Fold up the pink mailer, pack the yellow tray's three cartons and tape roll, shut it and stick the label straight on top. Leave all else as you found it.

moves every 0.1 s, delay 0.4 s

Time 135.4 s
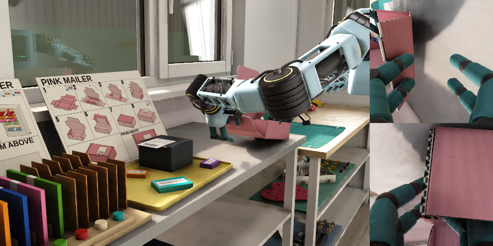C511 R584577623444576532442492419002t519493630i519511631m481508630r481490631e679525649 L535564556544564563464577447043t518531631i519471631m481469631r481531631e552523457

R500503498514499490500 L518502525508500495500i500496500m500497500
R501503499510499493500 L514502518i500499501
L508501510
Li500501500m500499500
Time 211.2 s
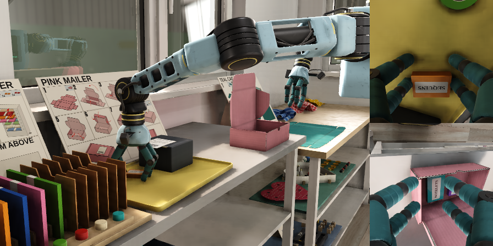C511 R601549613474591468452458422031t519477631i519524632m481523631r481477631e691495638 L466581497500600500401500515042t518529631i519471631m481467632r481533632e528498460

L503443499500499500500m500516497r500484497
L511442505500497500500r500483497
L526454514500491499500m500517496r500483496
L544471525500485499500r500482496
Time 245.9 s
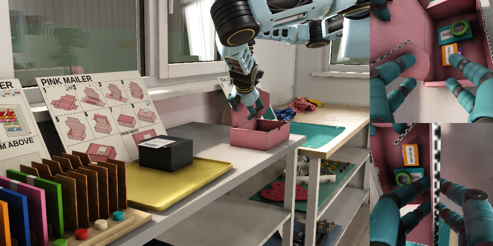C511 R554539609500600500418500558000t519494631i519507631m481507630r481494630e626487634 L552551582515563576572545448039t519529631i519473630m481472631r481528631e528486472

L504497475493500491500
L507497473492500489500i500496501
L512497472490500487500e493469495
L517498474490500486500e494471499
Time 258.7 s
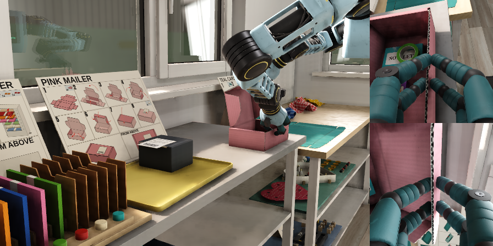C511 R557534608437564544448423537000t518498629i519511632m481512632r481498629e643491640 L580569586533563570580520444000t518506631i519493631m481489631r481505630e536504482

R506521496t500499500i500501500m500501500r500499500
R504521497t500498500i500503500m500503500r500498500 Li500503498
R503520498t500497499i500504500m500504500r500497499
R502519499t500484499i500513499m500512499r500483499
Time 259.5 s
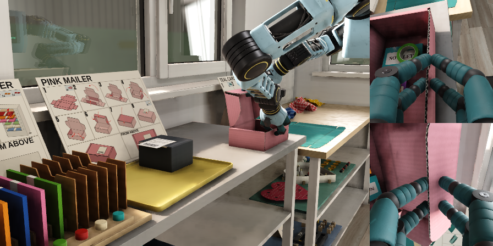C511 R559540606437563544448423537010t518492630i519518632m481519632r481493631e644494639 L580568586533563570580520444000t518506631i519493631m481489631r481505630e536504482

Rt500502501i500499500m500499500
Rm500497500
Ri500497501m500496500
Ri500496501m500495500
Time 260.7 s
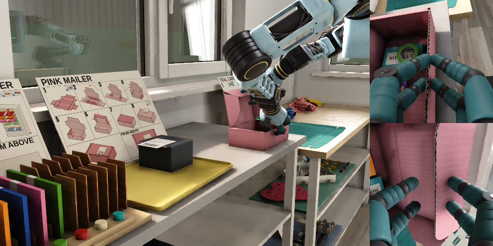C511 R559543606437564544448423537034t518477631i519527631m481528631r481477631e644495638 L580568586533563570580520444000t518506630i519493630m481489631r481505630e536504482

hold
R501503500t500498500i500500499m500498499r500498500
R503505498m500499499
R505501497i500501500
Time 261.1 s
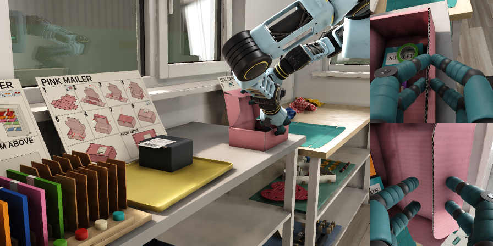C511 R559543606437564544448423537033t518477631i519526631m481526631r481477631e644495638 L580568586533563570580520444000t518506630i519493630m481489631r481505630e536504482

R507490495e499495502
R508477495499500498500e498490504
R508469494498500497500m500498500e497486505
R507464495496500493500m500499500
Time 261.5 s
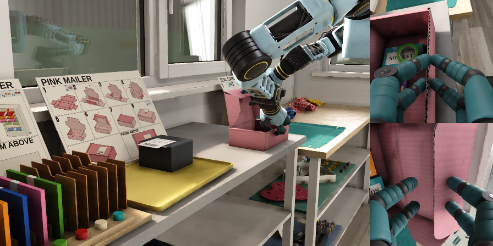C511 R560544606437564544448423537036t518475631i519527631m481528631r481476631e644495638 L580568586533563570580520444000t518506630i519493630m481489631r481505630e536504482

R504461497492501488500
R500462501488501482500i500498500m500499500
R495466504485500477500
R489474508481500472500
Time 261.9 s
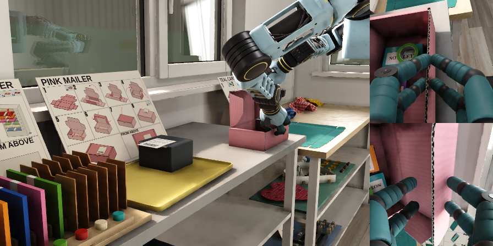C511 R562536604438566543446425538036t518475631i519527631m481526631r481475631e644493639 L580568586533563570580520444000t518506630i519493630m481490631r481505630e536504482

R483481512478500468500
R479488513476500467500
R479493512477500469500
R484500509481499475500e469493486
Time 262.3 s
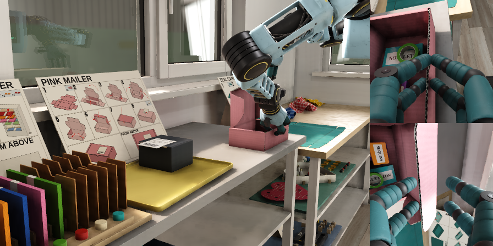C511 R562525605454583533433444547034t518475631i519525631m481525631r481475631e641486641 L580568586533563570580520444000t518506630i519493630m481490631r481505631e536504482

R491509505488499484500
R497514502494500492500
R502517499497500496500
R507517496498500498500
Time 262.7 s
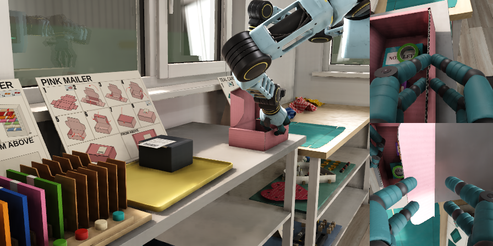C511 R556521609490599508419487557034t518475631i519525631m481525631r481475631e631482638 L580568586533563570581520444000t518506630i519493630m481490631r481505631e536504482

R511515493498500497500
R513514491498500497500
R514513490498500496500
R514514490498500496500
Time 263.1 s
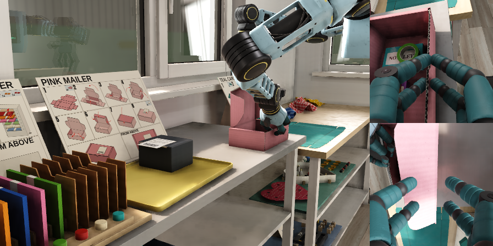C511 R555526609501600499418502557034t518475631i519525631m481525631r481475631e626482635 L580568586533563570580520444000t518506630i519493630m481490631r481505631e536504482

R513516490497500496500
R512517491497500496500
R511518493497500496500
R509520494497500496500
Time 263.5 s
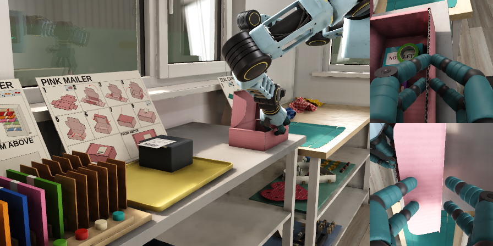C511 R559531606505600497418506557034t518475631i519525631m481525631r481475631e627485635 L580568586533563570580520444000t518506630i519493630m481490631r481505631e536504482

R507521495498500496500
R506518496498500497500m500500501
R504512497t500501500
Rr500501500
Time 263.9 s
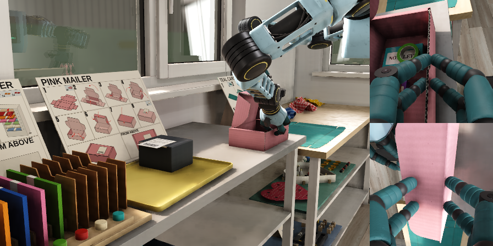C511 R563537604510599493419512557034t518475631i519525631m481525631r481475631e628488635 L580568586533563570580520444000t518506630i519493630m481490631r481505631e536504482

hold
R500501500r500502500
hold
R501501499501500501500t500504499i500494498m500493498r500506498
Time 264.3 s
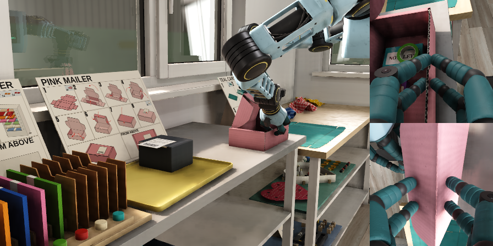C511 R565542602513599491419516557035t518474631i519525631m481526631r481474631e629490634 L580568586533563570580520444000t518506630i519493630m481490631r481505631e536504482

R503502498501500502500t500506499i500490498m500490498r500509498
R505503496502500503500i500491498
R507504495502500504500t500505499m500492498
R507504495503500505500
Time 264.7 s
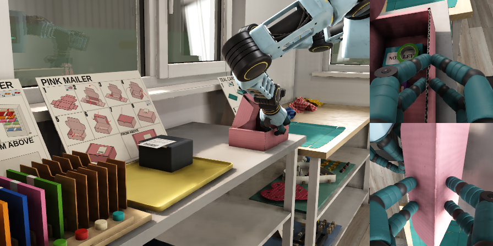C511 R565542602513599491419516557035t518474631i519525631m481526632r481474631e629490634 L580569586533563570580520444000t518506630i519493630m481490631r481505631e536504482

R507504495504500506500m500493498
R507505495505500506500
R508505495505500506500
R508505495504500506500
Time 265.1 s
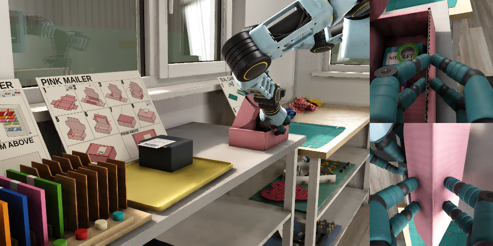C511 R566543601510599493419512557029t518477631i519523631m481522631r481477630e631491635 L580569586533563570580520444000t518506630i519493630m481490631r481505631e536504482

R508505495504500505500e507499504
R506505496503500504500
hold
R502501498
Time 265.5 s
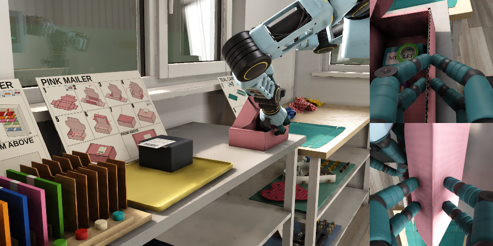C511 R568544600502600499418502557028t518478630i519522631m481522631r481478630e634492636 L580568586533563570580520444000t518506630i519493630m481490631r481506631e536504482

hold
hold
hold
Lt500500499i500502499m500504498r500498499
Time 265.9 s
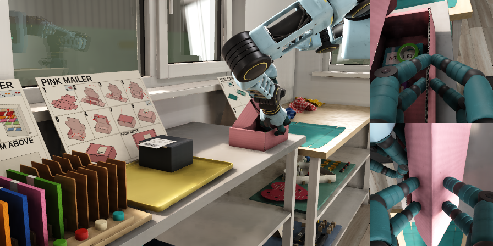C511 R569546599497600502418497557028t518478630i519522630m481522631r481478630e636491637 L580569586533563570580520444000t518506630i519493630m481490631r481506631e536505482

Lt500508500i500494500m500497499r500506500
Lt500516501i500485501m500490500r500514501
L501500499t500517501i500483501m500488500r500516501
Lt500511500
Lt500504500i500491500r500507500
Li500494500
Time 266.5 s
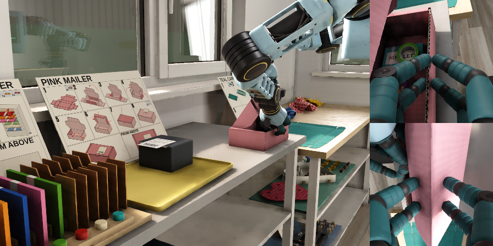C511 R569546599498600502418497557028t518478630i519522630m481522631r481478630e636491637 L580569586533563570580520444004t518511630i519491630m481489631r481508631e536505482

hold
Ri500493498
R502501500500500500500 Lt500499500
L500492500
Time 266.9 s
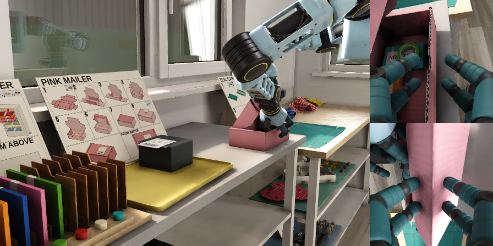C511 R569546599497600502418497557027t518479630i519522631m481522631r481479630e636491637 L580569586533563570580520444031t518524631i519477631m481478631r481522632e536505481

L500482500i500498500
R502502499 L499472495e491484494
L497467488i500498500
R505509497502500503500i500492498 L494467475501501501500
R510515493506500508500i500490498 L489471460i500493500
R513516491510500513500i500493499m500494499 L484478449i500499500
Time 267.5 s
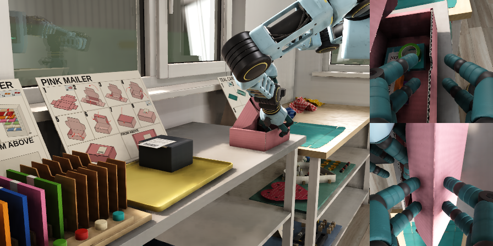C511 R569545599497600502418497558027t518479630i519523630m481522631r481479630e636491637 L580568586533563570581520444030t518523631i519477631m481477631r481523631e535504481

R514517490512500516500r500505499 L474481448i500501500m500498500
R513518491512500517500i500497500m500498500 L465483454500501501500m500499500
R512518493512500518500 L456484461501502502500
R511519493512499518500 L450486468503505505500i500501500e505466464
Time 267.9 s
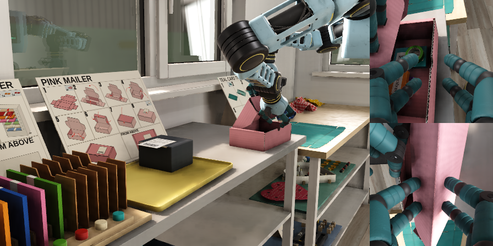C511 R570546599494600504419493558026t518480630i519522630m481520630r481479630e638491638 L578558579533563570580520444031t518523631i519476631m481478631r481523631e532498473

R510519494512499517500m500497499 L445489474507510510500e514489462
R510519493512500517500 L444493477511516515500e518507466
R509520493511500517500 L441496479516521519500e516512475
R508517494510500515500 L439499482518524522500e510512487
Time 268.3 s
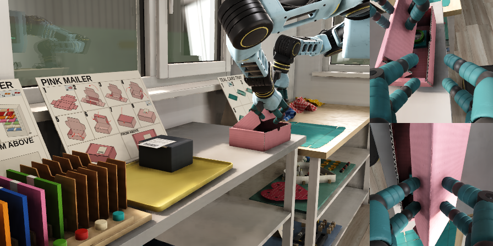C511 R574552596475595518422469555026t518479630i519521630m481520630r481478630e643495638 L568552562533563570579522443030t518523631i519476631m481477631r481523631e530483457

R505511497 L437499484520525524500
R502505499503500505500i500495499m500495499 L437500485520525525500
L437500485520525526500
R501500500 L437501485519525526500
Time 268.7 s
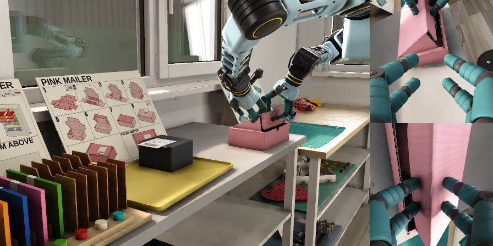C511 R577558594457585531431447549026t518479630i519521631m481521630r481478630e647500636 L548549553535561572565539435030t518523631i519477631m481477631r481523631e535482446

L437501485519525526500
L437501485519525526500
L437501485519525526500e486514551
L448501488515522522500
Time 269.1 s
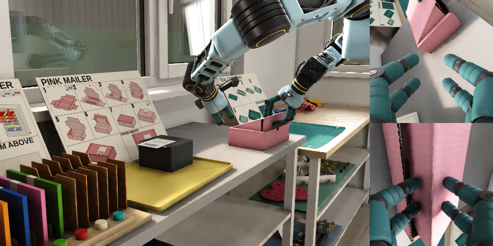C511 R578561593450579536435439545027t518479630i519522631m481521630r481478630e648503635 L527549548540554574530569434030t518523631i519477631m481477631r481523631e536486446

L468500493509514515500
L488500498
hold
hold
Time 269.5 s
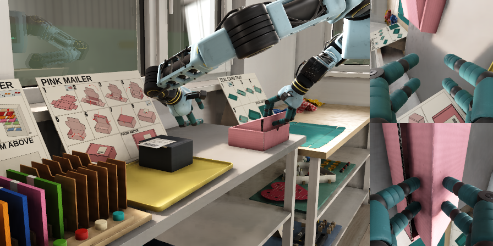C511 R578561593450579536436438545026t518479630i519522631m481521631r481478630e648503635 L504549543547549573488586450030t518523631i519477631m481477631r481523631e533492457

hold
hold
hold
L501499501
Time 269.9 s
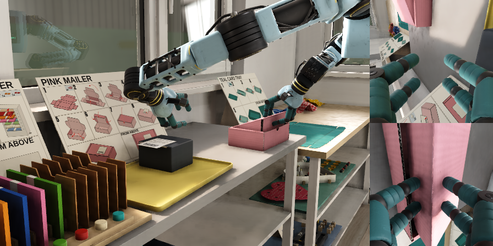C511 R578561593450579536436438545026t518479630i519522631m481521631r481478630e648503635 L496549541550549571472587459030t518523631i519477631m481477631r481523631e531493467

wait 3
R504501498493500490500i500496499m500496499r500505499
R506502496487500481500t500501500i500499500m500499500r500502500
R507503496483500475500t500499500i500501500m500501500r500499500
R506503496482499475500t500497500i500503500m500503500r500497500
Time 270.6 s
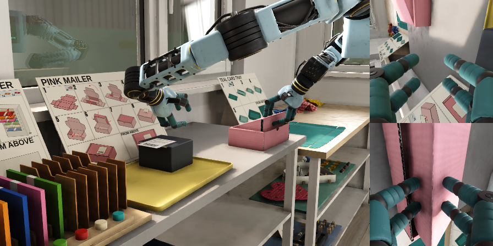C511 R578561593450579536436438545026t518479630i519522631m481521631r481478630e648503635 L496549541550550571472587459030t518523631i519477631m481477631r481523631e531493467

R504504497484499479500t500494500i500505500m500505500r500494500e491491503
R502505498487500483500t500493500i500507500m500508500r500493500 L502499500
R501507499491500488500t500494501i500507500m500508500
R501509500494500492500i500506500m500507500r500496501
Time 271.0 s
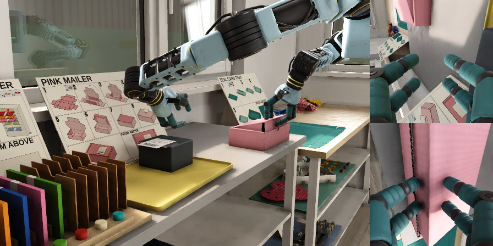C511 R579562592467591524425460553028t518479630i519523631m481522631r481478630e647501636 L496549541550550571472587459030t518523631i519477631m481477631r481523631e531493467

R501510500i500505500m500503500
R502511500498500498500t500499500m500499500
R502508500i500502500
Ri500500501
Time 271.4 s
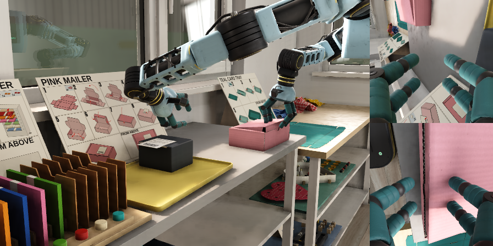C511 R580564591486598510419483557043t518471631i519530631m481530631r481471631e644499637 L496549541549550571472587459030t518523631i519477631m481477631r481523631e531493467

Ri500498500
Ri500497500m500497500
hold
R501499500500500499500t500505500i500495500m500494500r500506500
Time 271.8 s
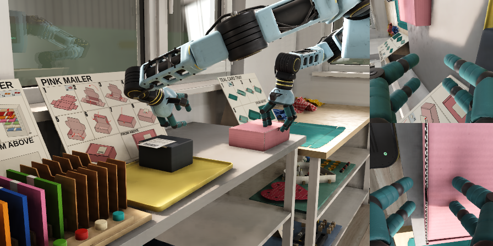C511 R581567591489599508419486557047t518470631i519533631m481532631r481470631e644500636 L496549541550550571472587459030t518523631i519477631m481477631r481523631e531493467

R500488502498500496500i500495500m500495500
R499476505495500492500t500505500i500495500m500495500r500506500
R495467510492500488500t500505500i500495500m500495500r500506500
R490467514489500484500t500505500i500495500m500495500r500506500
R477473523485500479500t500505500i500495500m500495500r500506500
R466479531482500474500t500505500i500495500m500495500r500506500
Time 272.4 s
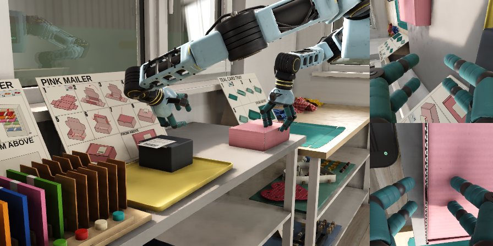C511 R581567591490599507419488557041t518473631i519530631m481529631r481473632e644499636 L496549541550550571472587459030t518523631i519477631m481477631r481523631e531493467

R460484535480500472500t500505500i500495500m500495500r500506500
R460487534480500472500t500505500i500495500m500496500r500506500
R471490525484500479500t500505500i500495500m500496500r500506500
R485494513t500505500i500495500m500496500r500506499
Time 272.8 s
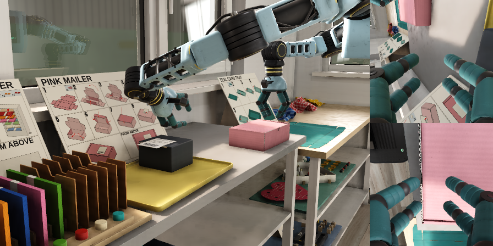C511 R577556595507600496418508557029t518479631i519525631m481524631r481480631e639495637 L496549541549550571472587459030t518523631i519477631m481477631r481523631e531493467

Rt500505500i500495500m500496500r500506499
R502499501501500500500t500505500i500495500m500496500r500506500
Rt500505500i500495500m500496500
Rt500505500i500495500m500496500r500504500
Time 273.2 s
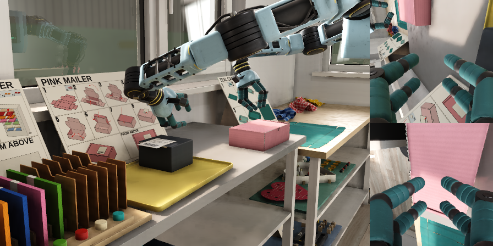C511 R564551607538588473428547551018t518485631i519519631m481519631r481487631e620492627 L496549541549550571472587459030t518523631i519477631m481477631r481523631e531493467

Rt500505500i500495500m500496500
Rt500503500i500495500m500496500 B500507500
Ri500495500m500496500 B501518500
Ri500495500m500496500 B501531500
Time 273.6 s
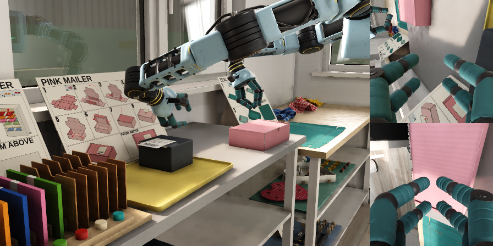C511 R563550607541586471429550549006t518491631i519513631m481514631r481493631e617492625 L496549541549550571472587459030t518523631i519477631m481477631r481523631e531493467

Rm500495500 B502541500
Ri500496499m500495500 B502550500
Rt500505498i500493497m500495498r500506498 B502556500
B502558500
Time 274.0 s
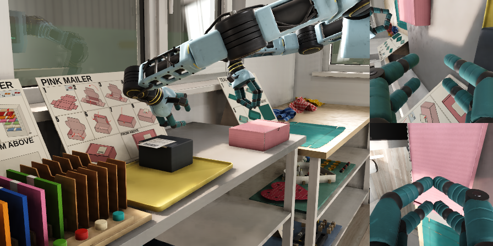C511 R562550606541587471429550549000t518495631i519509632m481510631r481495631e615492623 L495549540549550571471586458030t518523631i519477631m481477631r481523631e529493464

Rt500504498r500506498 B502557500
B502552500
B502545500
B502536500
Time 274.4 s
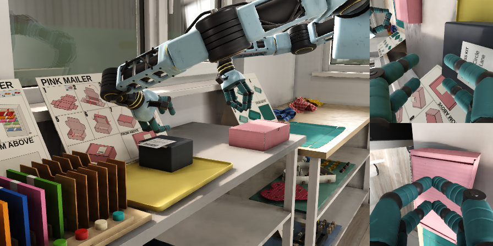C511 R550550589541587471429550550000t518495632i519507632m481507632r481494631e604492607 L483549523550550571472587459030t518523631i519477631m481477631r481523631e518493448

Ri500494497r500505497 B501524500
B500511500
hold
Rt500503498r500505498
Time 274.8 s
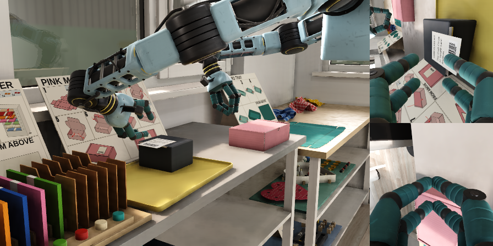C511 R537550571541587472429550550000t518495631i519507632m481508631r481495631e591492589 L469549505550550571472587459030t518523631i519477631m481477631r481523631e505493431

hold
Ri500495497
Rr500505498
Rt500503499m500496498
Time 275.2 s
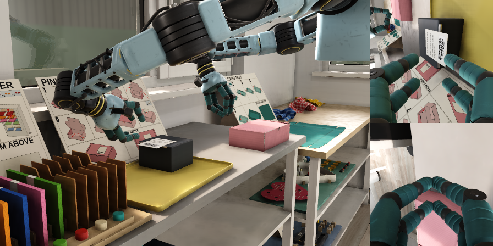C511 R533550566541587471429550550000t518495631i519507632m481508631r481495631e587492584 L466549500550550571472587459030t518523631i519477631m481477631r481523631e501493425

Ri500495498
Rr500504498
hold
Rt500502499m500496498
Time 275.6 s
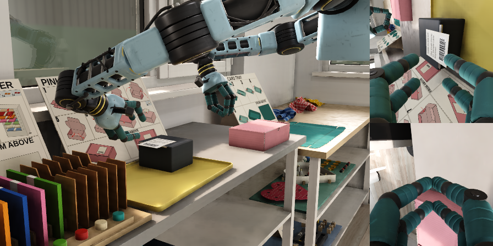C511 R533550566541587471429550550000t518495631i519507631m481508631r481495631e587492584 L466549500550550571472587459030t518523631i519477631m481477631r481523631e501493426

Ri500495498
hold
L503504501t500498499i500503499m500502499r500496499
Ri500496498 L506516503t500495499i500508498m500508498r500491498
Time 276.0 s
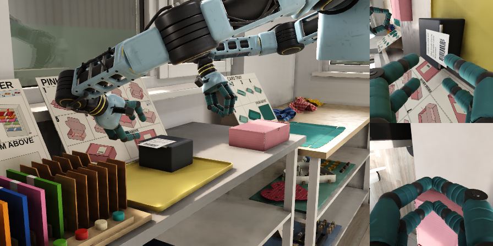C511 R533550567541587471429550550000t518495631i519507631m481508631r481495631e587492584 L466549500550550571472587459030t518523631i519477631m481477631r481523631e501493426

L509525506t500499500i500502500m500502500r500497500
L511527509t500496499i500506499m500506499r500494498
Rm500497498 L511521511t500499500i500501500m500500501r500499500
L512515512t500500501i500498501m500499501r500502501
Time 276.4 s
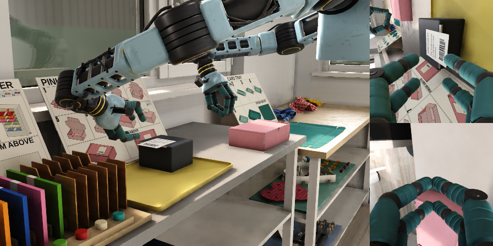C511 R533550566541587471429550550000t518494631i519507631m481508631r481495631e587492584 L466550500550550571472587459029t518523631i519477631m481477631r481523631e501493426

L512511513i500497501
L512510514
L512509514
L511509514r500501500
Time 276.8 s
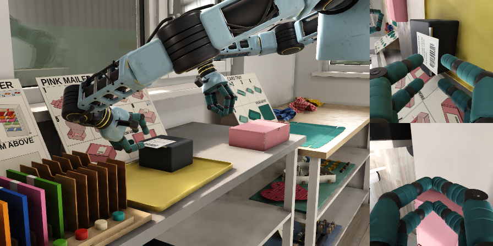C511 R533550567541587471429550550000t518494631i519507631m481508631r481496631e587492584 L469558503550550571472587459019t518519630i519483630m481482630r481516630e502497430

Rr500503498 L509507512
hold
hold
Rt500502499 L502499500
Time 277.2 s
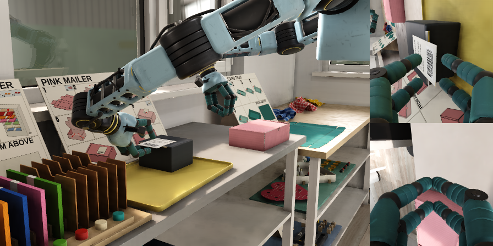C511 R533550567541587471429550550000t518494631i519507631m481509630r481496631e587492584 L472562507550550571472587459023t518520631i519480631m481481631r481519631e503500432

hold
hold
L502499500t500494500i500505500m500505500r500495500
hold
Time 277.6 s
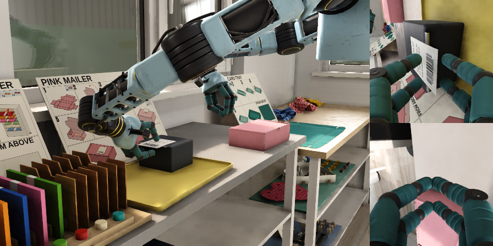C511 R533550567541587471429550550000t518494631i519507631m481509630r481496630e587492584 L474564511550550571472587459023t518520631i519480631m481481631r481520631e504501433

Rt500501499 Lt500494500m500505500r500495500
L501500500t500494500i500505500m500505500r500495500
Ri500497498 L501500501500499501500t500494500i500505500m500505500r500495500
Rt500502499 Lt500494500m500505500r500495500
Lt500494500i500505500m500505500r500495500
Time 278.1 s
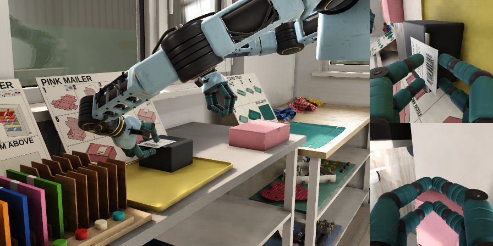C511 R533550567541587471429550550000t518494631i519507631m481509630r481496630e587492584 L474564511550550571472587459015t518515631i519484631m481484631r481516631e504501433

Lt500495500i500505500m500505500r500495500
Li500505500m500505500r500495500
Lt500497499i500503499m500503499r500497499
Lt500493496i500508496m500508496r500492496
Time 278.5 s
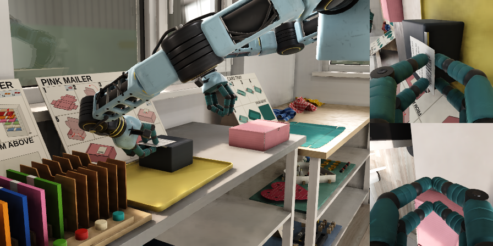C511 R533550567541587471429550550000t518494630i519507630m481509630r481496630e587492584 L474564511549550571471586459003t518508632i519489631m481490631r481511631e504501433

Ri500496499 Lt500490494i500513493m500513493r500488493
Li500514492m500514492r500488493
Li500513493r500489494e503508504
Lr500490495e507512504
